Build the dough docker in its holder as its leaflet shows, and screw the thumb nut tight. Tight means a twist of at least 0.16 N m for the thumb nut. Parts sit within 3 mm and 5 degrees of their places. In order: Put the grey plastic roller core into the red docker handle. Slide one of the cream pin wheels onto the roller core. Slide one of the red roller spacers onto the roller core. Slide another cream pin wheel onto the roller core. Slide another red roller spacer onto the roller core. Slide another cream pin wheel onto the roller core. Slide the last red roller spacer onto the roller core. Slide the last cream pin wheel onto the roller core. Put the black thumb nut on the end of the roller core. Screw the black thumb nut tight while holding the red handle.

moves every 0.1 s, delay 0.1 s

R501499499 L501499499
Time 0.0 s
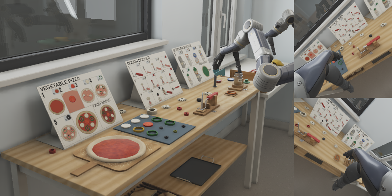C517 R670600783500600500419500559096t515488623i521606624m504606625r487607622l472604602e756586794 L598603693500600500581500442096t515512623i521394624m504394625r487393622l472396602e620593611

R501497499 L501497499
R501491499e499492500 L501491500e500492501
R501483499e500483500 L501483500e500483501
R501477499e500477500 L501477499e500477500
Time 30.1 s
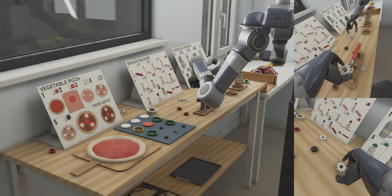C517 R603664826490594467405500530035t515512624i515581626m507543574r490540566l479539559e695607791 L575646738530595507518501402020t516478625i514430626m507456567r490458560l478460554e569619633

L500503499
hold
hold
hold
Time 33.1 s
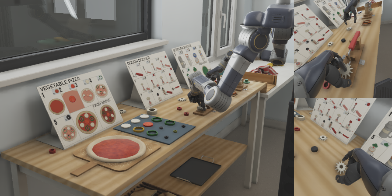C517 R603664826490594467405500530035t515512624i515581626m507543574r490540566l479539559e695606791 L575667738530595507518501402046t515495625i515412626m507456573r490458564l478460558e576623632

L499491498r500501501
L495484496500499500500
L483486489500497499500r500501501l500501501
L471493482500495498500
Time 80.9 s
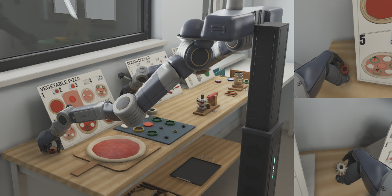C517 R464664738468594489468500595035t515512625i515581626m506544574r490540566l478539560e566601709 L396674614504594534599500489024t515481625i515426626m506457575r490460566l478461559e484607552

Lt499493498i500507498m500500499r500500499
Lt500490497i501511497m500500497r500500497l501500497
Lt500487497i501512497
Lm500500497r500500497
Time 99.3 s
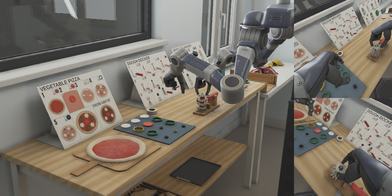C517 R575648739494596472404502528020t516521625i515568626m506544564r490542557l478541552e666611794 L538629690529594518552500415033t515486625i515421626m506456574r490460566l479461560e584602601

R501505500
R502504500
hold
hold
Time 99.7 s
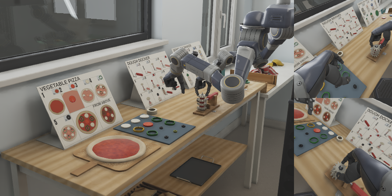C517 R575649739493596472404501528020t516521625i515568626m506544564r490542557l478541552e666612794 L538629690529594518552500415033t515486625i515421626m506456574r490460566l479461560e584602601

hold
Lt500502500i501496500m500500504
Lt500510501i503487501m499495522
Lt500519500i505479500m499472544
Lt500522498i506480498m500449543
Lt500516497i506488497m501446525
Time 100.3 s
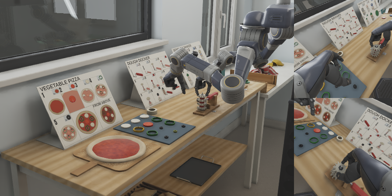C517 R575649739493596472404501528020t516521625i515568626m506544564r490542557l478541552e666612793 L538629690529594518552500415053t515497626i518407627m505450600r490460566l479461560e584602601

Lt500508498i504494498m501464506
Lm501484500
hold
hold
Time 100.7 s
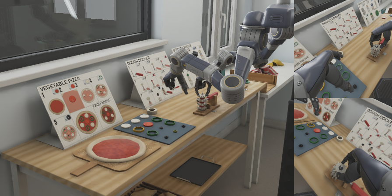C517 R575649739493596472404501528020t516521625i515568626m506544564r490542557l478541552e666612793 L538629690529594518552500415096t515512623i524394624m506395625r490460566l479461560e584602601

hold
hold
hold
Rt499509499
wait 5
Rt500506499i501493499 L506502510500502501500t500490502i500510502m500505500
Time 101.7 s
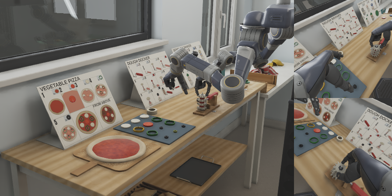C517 R575649739493596472404501528020t516521625i515568626m506544564r490542557l478541552e666612794 L538629690529594518552500415096t515512623i524394624m506394625r490460566l479461560e584602601

Rt500502500i500498500 L512506522500504502500t500483501i500517501m500512500
Rt500499500i500501500 L517509534499506503500t500485501i500515501m500512500
R501499501t500498500i500502500 L521511542499508505500t500489500i500512500m500512500e480503517
R503491502t500496500i500504500 L524512546499508505500t500487500i500513500m500512500
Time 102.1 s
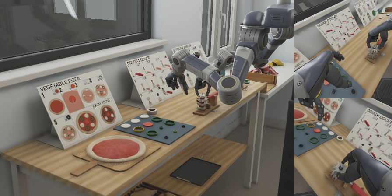C517 R575649739493596472404501528022t516520625i515569626m506544564r490542557l478541552e666612794 L542631698528595516548501412075t515497625i524410625m506404625r490460566l479461560e580604604

R506482506t500496500i500505500m500500501 L524512546499508505500t500488500i500511500m500512500
R513478517t499489499i500513499m500499505r500500502l500499503 L524512546499509505500t500496500i500505500m500512500
R522480528499499500500t499487499i500516499m500499507r501497504e530486516 L524513546499509505500t500497500i500503500m500505500
R528485536t499492499i500512499m500499507r500498506l500500503e542484516 L525513547499508505500t500502500i500501500m500501500
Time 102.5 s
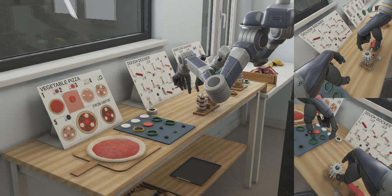C517 R579642744494596472404502528035t516512625i515579626m506544567r490542559l478541554e673608798 L553638721522597510533502406049t515486625i524422625m506421625r490459566l479461560e568607619

R530489539499499501500t500497500i500505500m500500505r500500504l501499504e549484511 L525512547500508505500t500496500i500503500m500501500r500500499l500500499
R530491540r500501503e550483507 L524512546500509505500t500498500i500501500m500503500r500501500l501500500
R530491539499500500500r500500502l501499503e549481505 L524513546499509505500t500496500i500502500m500502500
R530491539498500500500m500500501r500500502e547479501 L523513546499508505500t500499500i500499500m500501500
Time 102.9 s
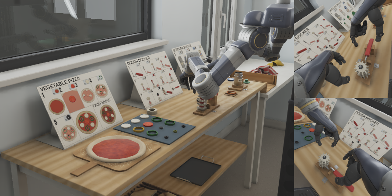C517 R591637762493595471404501527044t515506624i515588626m506543573r490541564l479540558e695600801 L564644741516599505520502402044t515483625i524424625m506423625r490460566l479461560e559608639

R530492539 L522513545500508506500
R529492540499499500500r500500501 L523513545500508506500r500499500e493496549
R529491539499499501500 L523512546500508505500e495494551
R529491539 L522512546500508505500e500493552
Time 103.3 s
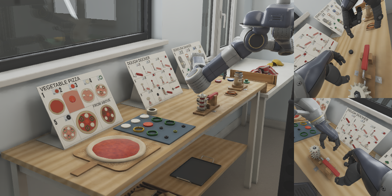C517 R603634777493595469404501526044t515506624i515588626m506543574r490541566l479539559e710594799 L572649759509600502509502400044t515482625i524424625m506423625r490460566l479461560e556607655

R529491539499499500500 L522513545500509505500e505492551
R528491537499499500500 L521516542500508504500e509493548
R526492533 L518519537500507504500
R520494525 L511519523500504503500
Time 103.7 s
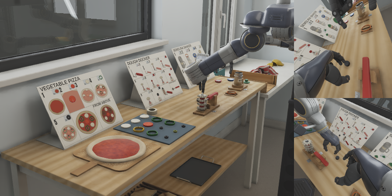C517 R616630795492594468403500526044t515506624i515588626m506543574r490540566l479539559e723588794 L582656779503600500496500400044t515482625i524424625m506423625r490460566l479461560e558603678

R513495516499499500500 L504517510501502501500
R506497507 L500511502
R501499500500500500500
hold
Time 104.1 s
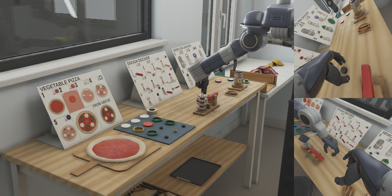C517 R622628803492594467403500525044t515506624i515588626m506543574r490540566l479539559e726588791 L586664786501600500491500400044t515482625i524424625m506423625r490460566l479461560e562604685

hold
L500499499
hold
hold
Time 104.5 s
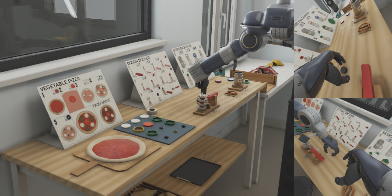C517 R622629803491594467403500525044t515506624i515588626m506543574r490540566l479539559e726588791 L586663786501600500491500400044t515482625i524424625m506423625r490460566l479461560e562604685

hold
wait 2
R499499498 L500499498
R499499497 L499499498
hold
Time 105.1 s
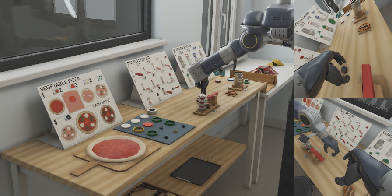C517 R622629803491594467403500525044t515506624i515588626m506543574r490540566l479539559e726588791 L585663786501600500491500400044t515482625i524424625m506423625r490460566l479461560e562604685

hold
hold
L496504502500500501500
L491510506
L489513508
